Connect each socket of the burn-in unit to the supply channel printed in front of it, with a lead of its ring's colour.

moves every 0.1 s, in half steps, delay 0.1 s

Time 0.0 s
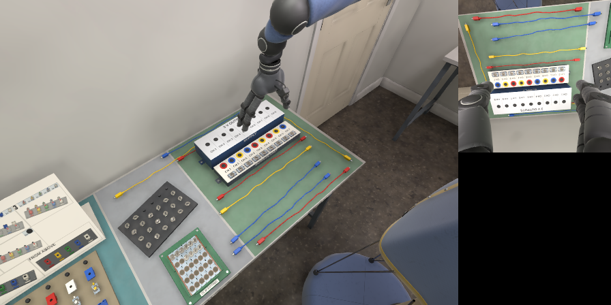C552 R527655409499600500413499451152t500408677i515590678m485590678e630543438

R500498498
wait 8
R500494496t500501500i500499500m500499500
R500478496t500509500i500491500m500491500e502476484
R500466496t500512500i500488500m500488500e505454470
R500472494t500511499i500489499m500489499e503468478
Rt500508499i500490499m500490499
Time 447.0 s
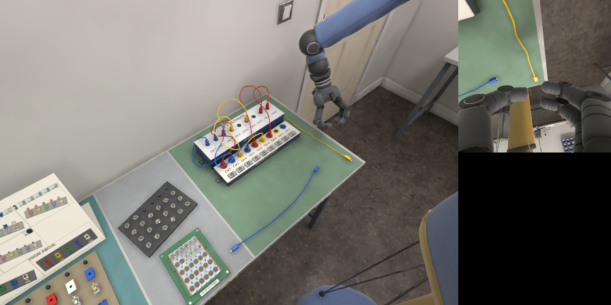C552 R606703433537583457590480539021t500477658i515521660m485521660e653554449

R538576447
R529564455
R521546467
R515532478
R508516486
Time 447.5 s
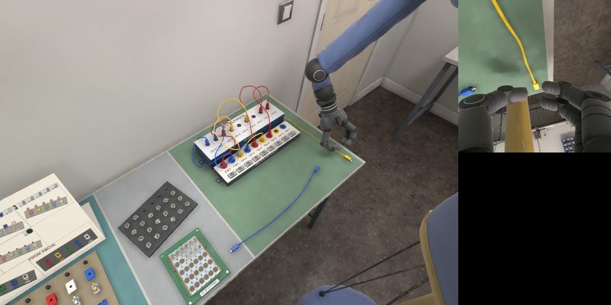C552 R615721422539582457589478539021t500477658i515521660m485521660e648562450

R504502494
hold
hold
hold
R502498498
R504502496
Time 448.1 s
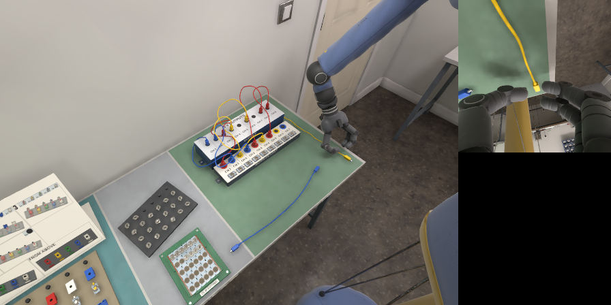C552 R615722421538582457590479539021t500477658i515521660m485521660e648563450

R506502494
R508502492
R508502492
R508504492
R508504494500498500500
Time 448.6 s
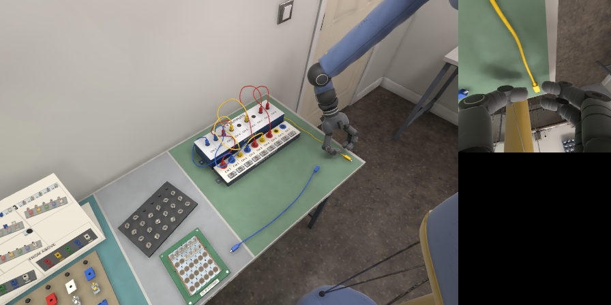C552 R616723420538582457590479539021t500477658i515521660m485521660e648564450

R506502494
R506502494
R506502494
R506502492
R506504492
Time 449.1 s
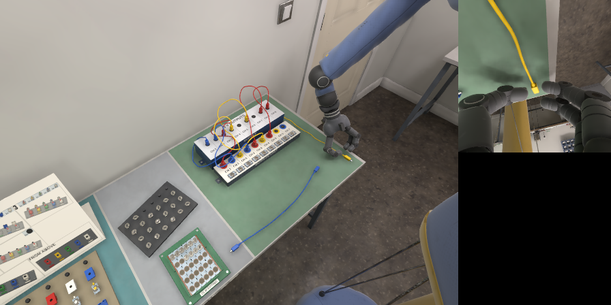C552 R618725418539582457589478540021t500477658i515521660m485521660e647564450

R506504492
R506502492
R506502490
R506502490
R506502490
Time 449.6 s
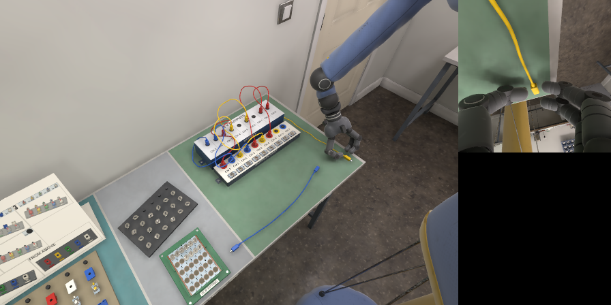C552 R619727417539582457589478540021t500477658i515521660m485521660e647565450

R506504492
R506504492
R508502490
R508502490
R506502492
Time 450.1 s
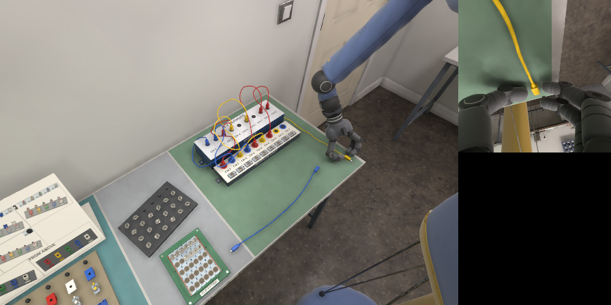C552 R620728415539582457589479540021t500477658i515521660m485521660e647565450

R506504492
R506504490
R506502490
R500498500
Rt500500501
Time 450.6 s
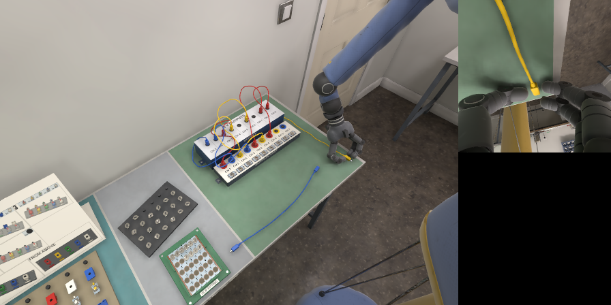C552 R622729413539582458589479540021t500478658i515521659m485521660e647566450

R500498500i500500501
hold
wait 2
R500496496t500502499i500499499m500498499
R500496494t500506497i500495498m500495498
Rt500510495i500492496m500492496
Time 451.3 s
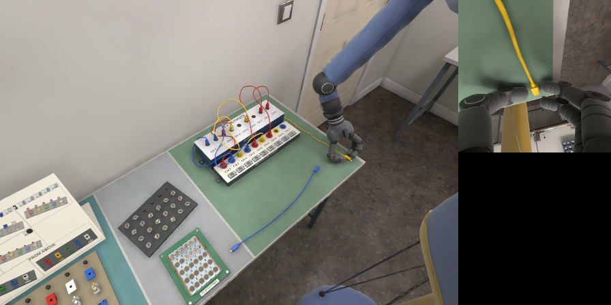C552 R621729413539582457589479540019t500479658i515520660m485520660e647566450

Rt500510495i500491496m500492496
Rt500497503i500502502m500502502
Rt500494504
Rt500493504i500504503m500505503
Rt500497501i500502501
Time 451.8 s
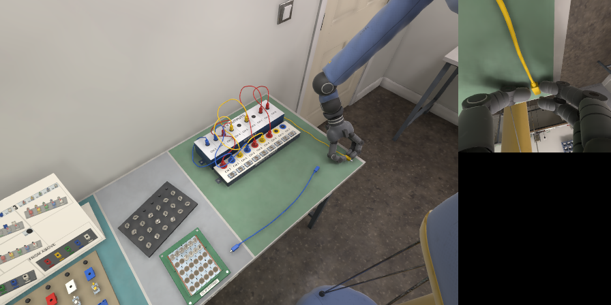C552 R621729413539582457589478540014t500481658i515518660m485518660e647566450

Rt500506500i500495500m500495500
Rm500495500
Rm500495500
Rt500504500i500495500m500495500
Rt500499500i500499500m500495500
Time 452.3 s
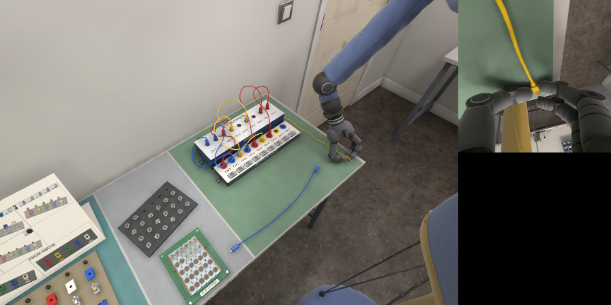C552 R621729413539582457589478540007t500485659i515516660m485513660e647566450

Rm500495500
Rt500500499i500498499m500498500
Rt500509495i500492496m500495497
Rt500517490i500486493m500490493
Rt500519487i500482490m500487491
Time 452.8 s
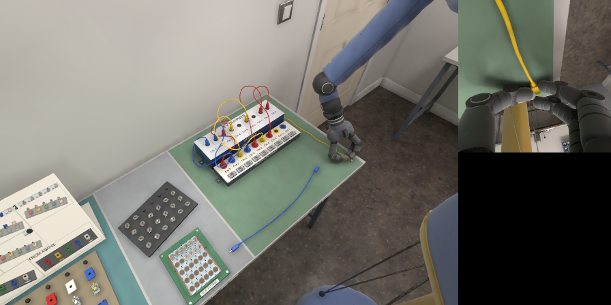C552 R621729413539582458589478540002t500486658i515515660m485507659e647566450

Rt500517488i500482490m500491494
Rt500518487i500480489
Rm500495497
Rt500519486i500478488m500493496
hold
R504488498
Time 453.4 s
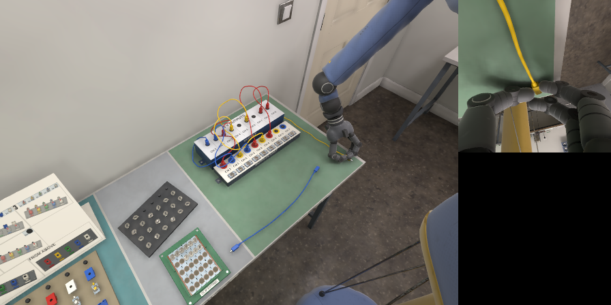C552 R621729413539582458589479540000t500488658i515516661m485500655e647566450

R504458498
R502426498500500504500t500518488i500478489m500494497
R502404496500500514500t500515491i500481491m500497499
R504396496503502524500t500511493i500484492m500499500
R502398496503502532500t500513491i500482490m500498498
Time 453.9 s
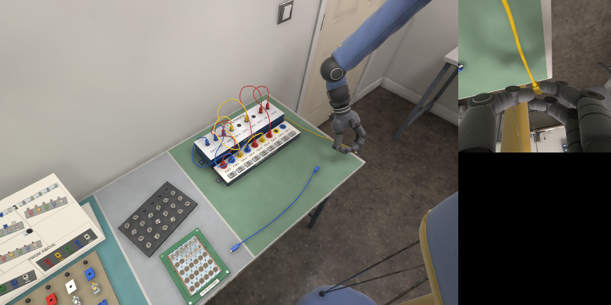C552 R621712413533585458591485540000t500489659i515516662m485500656e654552449

R500406496501504536500t500515489i500481489m500496497e579378456
R498412496501504536500t500517488i500479488m500494496e585386448
R492412498503506538500t500519486i500477487m500492495
R482406501503508542500t500520485i500477486
R474400503503510546500i500476486m500491495
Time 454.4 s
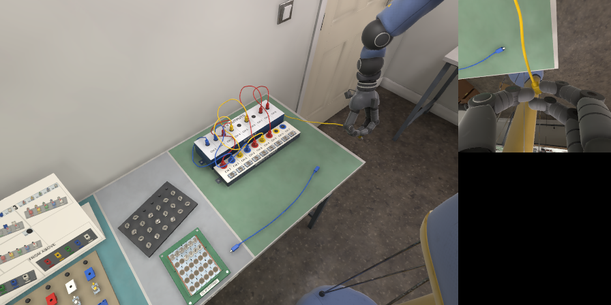C552 R619688413502592461592514537000t500489659i515516662m485500656e675518436

R464394501503512550500i500475486e605424409
R456388501504514552500e615446401
R454382499506516554500e621462390
R454376495504518554500e623480382
R468380495501514540500
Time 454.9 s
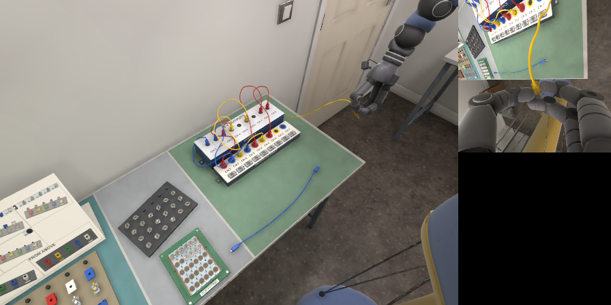C552 R607657414456584469581552528000t500489659i515516662m485499656e704498410

R488390498
R494408500
R494424500
R496436500
R498444500
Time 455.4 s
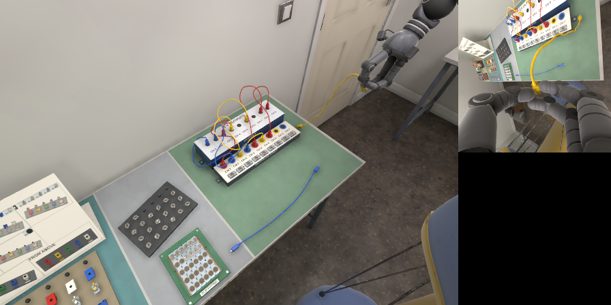C552 R604631413445579471575561525000t500489659i515516662m485499656e717486387

R498448498
R498452498e511492478
R498464498e537528481
R496474498e564572486
R498480500e568590490
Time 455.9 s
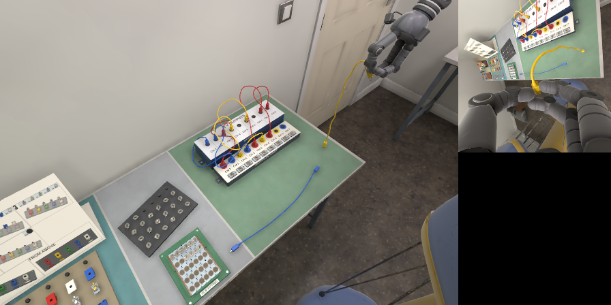C552 R604619413445578471575562525000t500489659i515516662m485499656e722483378

R500480500e556584494
R498478498e546580499
R496468496502498500500t500518488i500477487m500494496e546588497
R494460494504494500500t500514491i500480489m500497497e540590501
R492456492504488502500t500512493i500482491m500499499e526568507
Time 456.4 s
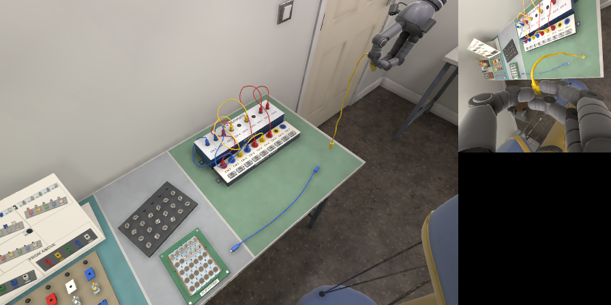C552 R604612413444578471574562526000t500489659i515516662m485499657e739506374

R488456490504484502500t500514491i500480489m500497497e504526514
R478460485504480502500t500516489i500478488m500495496
R467466475504474504500i500479488
R455472465504470504500t500513492i500481490m500498498
R443476458502468504500t500512492i500482490
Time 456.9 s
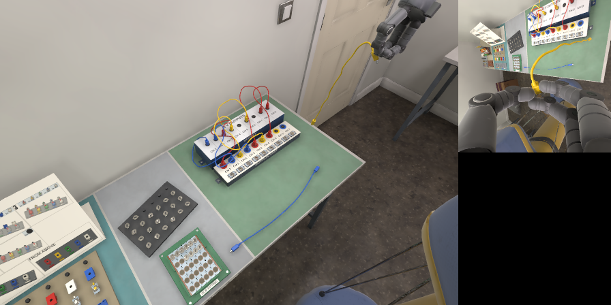C552 R599602409448578465565563542000t500489660i515516662m485500657e740513377

R428484448498464502500t500514491i500480489m500496498
R416492440498460502500t500516489i500478488m500495496
R408498439498462502500t500518487i500477486m500493495
R404498439498464500500t500517489i500478487m500494496e401520619
R406498439498466502500t500518488i500477487
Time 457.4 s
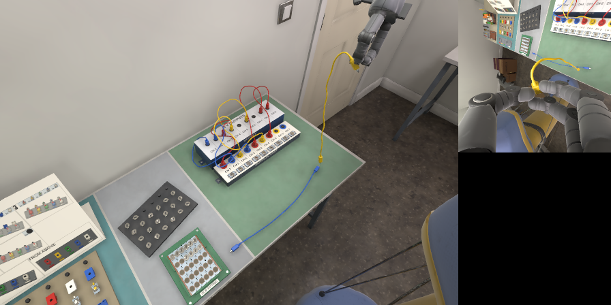C552 R579599393462577449546564562000t500489660i515516662m485500657e722511400

R410498443500468502500t500514490i500480488m500496497
R414498444500470502500t500512492i500481490m500498498
R420500446502474504500t500510494i500483491m500500499
R425500450502476506500
R429498452502476506500m500499499
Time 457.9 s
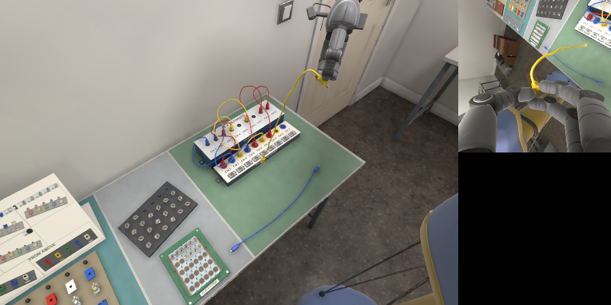C552 R555599379477577441526563573000t500489660i515516662m485501657e691520429

R433506456504478506500
R437514460504482508500
R439516462504482508500
R441516462504480508500
R441520462504480510500
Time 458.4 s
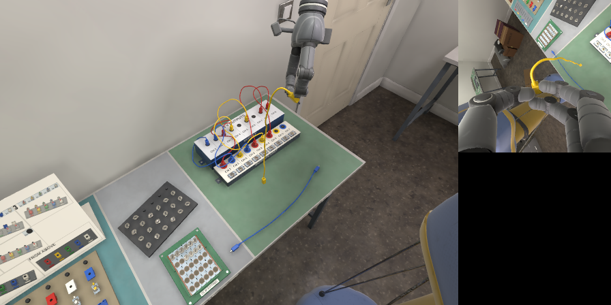C552 R537603368485578440507562578000t500489660i515516662m485501657e660540446

R443522466504482512500
R451518469504484512500
R463520475504486510500t500511493
R475532483504490506500t500510493
R488548488502494504500
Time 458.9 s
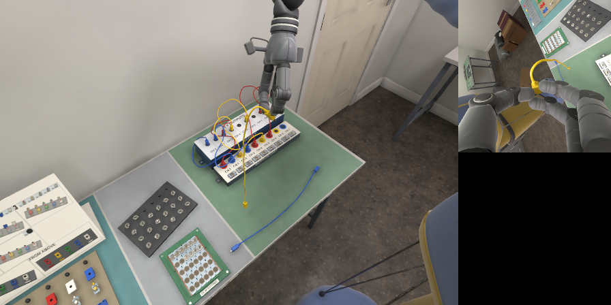C552 R523610360487579440489559580000t500489660i515516662m485501657e634564452

R496562492t500511493
R502578502t500513491i500481489m500496497
R515604520t500515490i500479488m500495497
R525620539t500517488i500477487m500493496
R538622559t500519486i500476485m500492494
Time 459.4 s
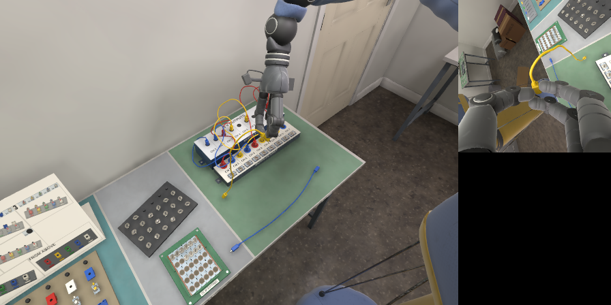C552 R523633363488579440486559580000t500489660i515516662m485500657e635567452

R546616575504504502500t500521485i500474484m500491493
R553606587508512504500
R557594592512520506500
R563578594518528505500m500491493
R563568598524536509500e557392474
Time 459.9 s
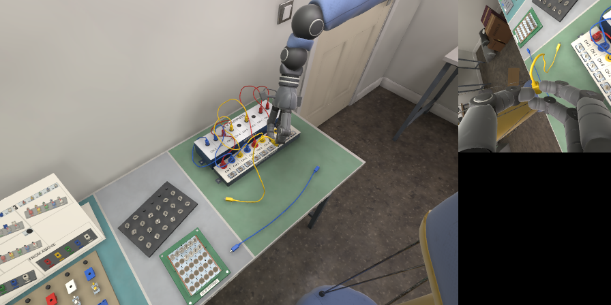C552 R536664385481582446493554584000t500489660i515516662m485500657e650549450

R567562602528546513500
R569556604531554517500
R569554600531556519500
R565552596529556523500
R561556592527556527500
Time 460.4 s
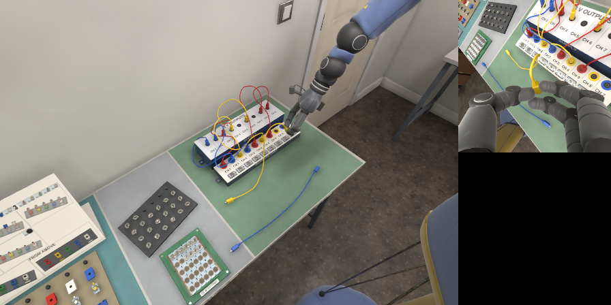C552 R552682414453587483527533590000t500489660i515516662m485500657e662524443

R557560590525556529500
R548564581523552529500
R536566569521546527500
R516570552515534522500
R497568536510520516500
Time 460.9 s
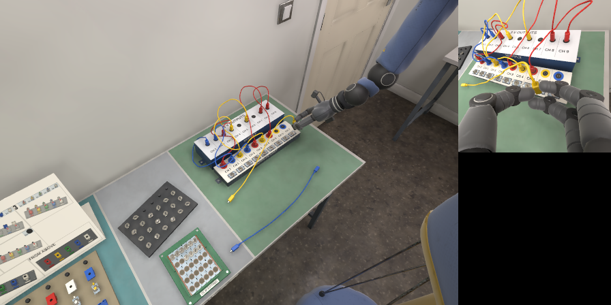C552 R565700438435573524559528576000t500489660i515516662m485500657e661535445

R487556520506510508500
R482538509
R490518500
R498502496t500518487i500476485m500493495
Rt500514491i500478488m500496497
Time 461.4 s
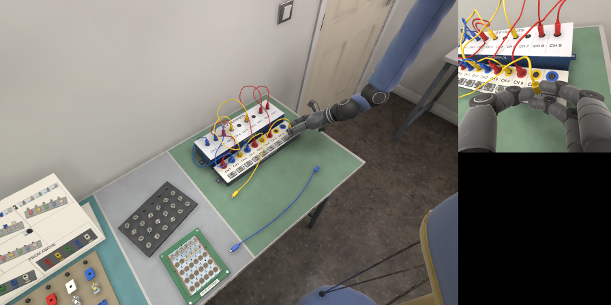C552 R562711442434569530562528573000t500489660i515516662m485500657e656552449

Rt500511493i500481490m500498499
Rt500510494i500482490m500499499
hold
R504492496
R516478486496504494500
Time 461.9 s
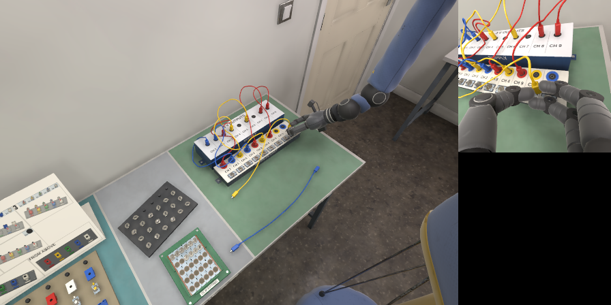C552 R562711442434568530562528573000t500489661i515516662m485500657e655552449

R531462475492508488500
R551452463487512480500t500512492m500498498e538424483
R569448454481516475500e541406477
R585450450479518471500t500514491i500480488m500496497
R594454445481518469500t500516489i500478487m500494496
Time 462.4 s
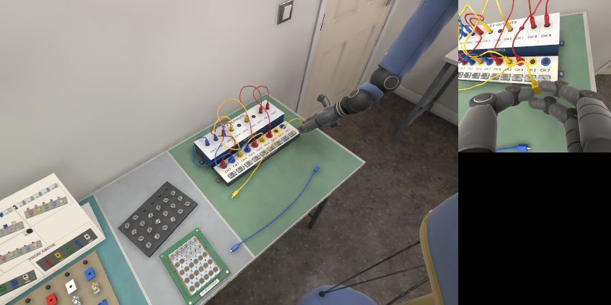C552 R575701434449581528574525562000t500489660i515516662m485500657e662536445

R599458447483516470500t500518488i500477486m500493495
R599460451487514476500t500519486i500475484m500492494
R593466455489510482500t500521484i500474483m500490493
R587472457494506486500e515448478
R573478466496504492500
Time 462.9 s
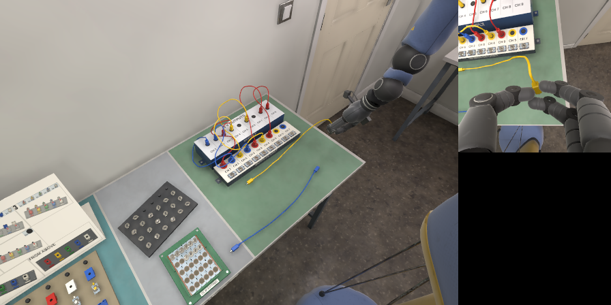C552 R601691421471593523586515550000t500489660i515516662m485499657e667514438

R551482476
R502490496t500520486i500475484m500492494
R450498515t500517489i500477487m500494496
R417504528502498502500t500513491i500480488m500497497
R401504537504494506500t500510494i500482490m500499499
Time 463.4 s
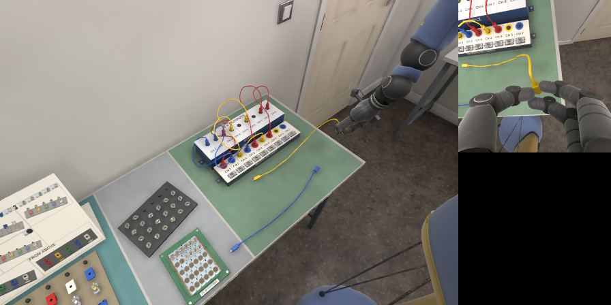C552 R602689419472594522586514549000t500489661i515516662m485499657e668509436

R397510543506492512500
R399516547511488520500t500511493
R409526551515482528500t500513492i500481489m500497498
R421536552521478535500t500516489i500478487m500495496e493584526
R439544548525478539500t500518488i500477486m500493495e491608526
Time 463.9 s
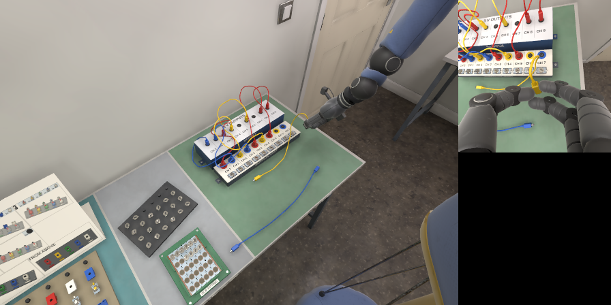C552 R575694433454585526577523560000t500489661i515516662m485500657e665523442

R455548539525480537500t500520486i500475484m500492494
R467552527519488525500t500521484i500474483m500490493
R474552517510494514500
R480542511i500473483
R488530506t500520486i500474484m500492494
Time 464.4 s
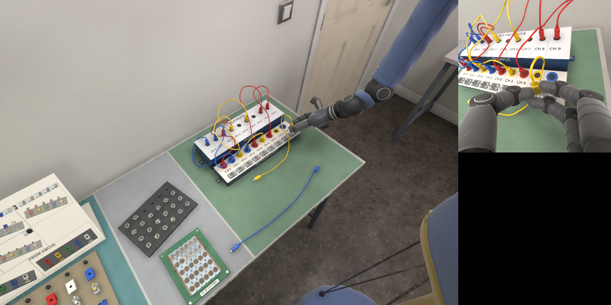C552 R563708442433569529562529573000t500489661i515516662m485499657e658548448

R496516502t500518487i500476485m500493494
Rt500515490i500478487m500496496
R502496498t500512492i500481489m500498498
Rt500511494i500482490m500499499
hold
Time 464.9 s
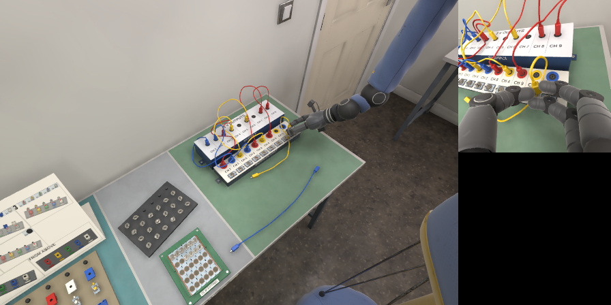C552 R561711442433568530562529573000t500489661i515516662m485500657e656553449

hold
R504468494488500496500
R508438488476498491500
R511412472470496489500t500513491i500480488m500497497
R509398454468494487500t500515489i500479487m500495496
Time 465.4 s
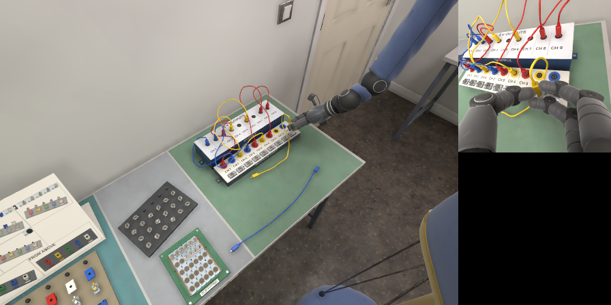C552 R562703441436574521563534570000t500489661i515516663m485500658e660543447

R492394424466492487500t500517488i500477486m500494495e545402465
R473402393462490487500t500519487i500476485m500492494e533428471
R456418373462488485500t500521485i500474483m500491493e514462486
R444430366462488485500t500521484i500473483m500490493
R438438364463488483500
